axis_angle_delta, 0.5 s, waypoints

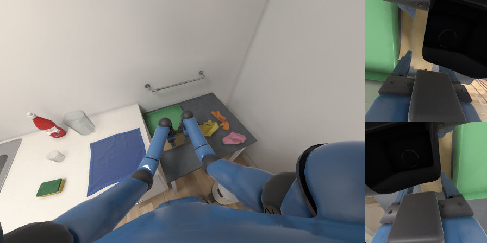R 573 -103 844, -2 10 -99, 97 25 1, 72. L 550 -8 843, 3 -10 -100, -97 -26 0, 72. Base. Head -10 52. Camera 104 -13 1635, 60 -11 -79, -17 -98 0

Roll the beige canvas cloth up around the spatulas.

right position: 0.0 0.0 -0.7; rotation: 0.19 0.98 -0.07 0.5; gripper: 8.2
left position: 0.0 0.1 -0.6; rotation: 0.25 0.22 -0.94 0.3; gripper: 8.2
